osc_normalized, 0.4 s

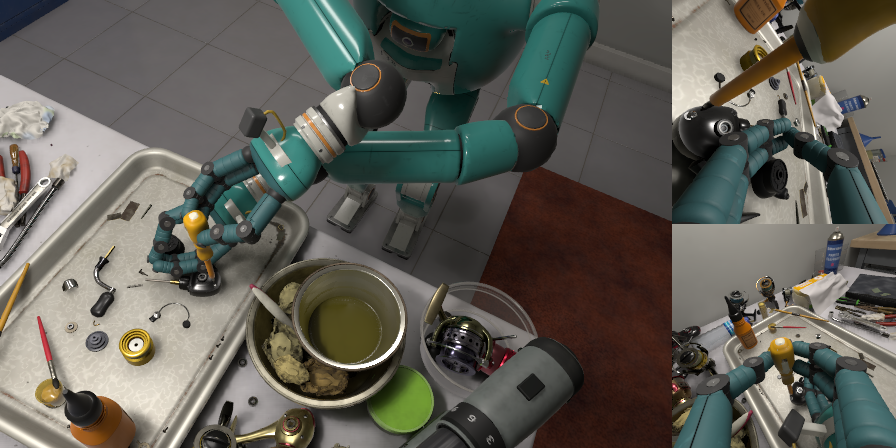R 784 -20 903, 75 -47 -47, -56 -82 -7, 16, tips 0 -18 145, 12 15 146, -12 16 146. L 796 -94 782, 81 -46 -35, 1 -60 80, 0, tips 0 7 145, 12 -1 145, -12 -2 146. Camera 1026 223 1375, -55 -20 -81, -46 88 9

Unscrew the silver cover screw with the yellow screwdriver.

[0.002, 0.001, 0.004, 0.000, 0.000, 0.000, 0.97, 0.000, -0.013, 0.013, 0.000, 0.013, 0.013, 0.000, 0.013, 0.006, 0.000, 0.000, 0.000, 0.000, 0.000, 0.000, 1.00, 0.000, 0.000, 0.000, 0.000, 0.000, 0.000, 0.000, 0.000, 0.000]
